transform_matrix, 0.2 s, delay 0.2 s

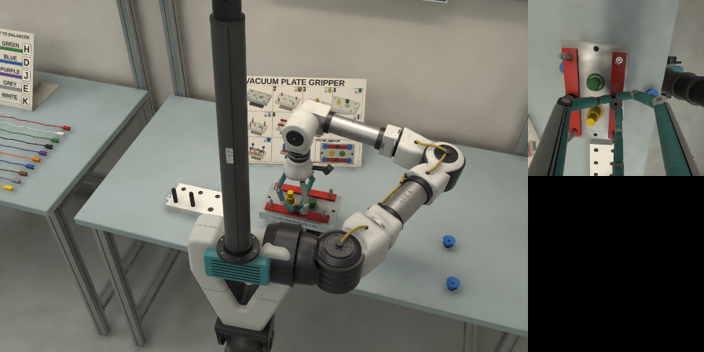R 398 -65 112, 0 0 -100, -85 53 0, 18, tips 0 -16 198, 15 -2 197, -10 13 198. Base. Camera -662 -225 1246, 71 17 -68, 22 -98 -2
matrix: -0.525 -0.851 0.003 0.398 -0.851 0.525 -0.001 -0.065 -0.001 -0.003 -1.000 0.112; gripper: 0.018; thumb: 0.000 -0.016 0.198; index: 0.015 -0.002 0.197; middle: -0.010 0.013 0.198
base: 0.000 0.000 0.000

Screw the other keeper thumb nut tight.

matrix: -0.668 -0.744 0.002 0.397 -0.744 0.668 -0.001 -0.063 -0.001 -0.002 -1.000 0.113; gripper: 0.014; thumb: 0.001 0.003 0.191; index: -0.015 0.009 0.188; middle: 0.003 -0.020 0.186
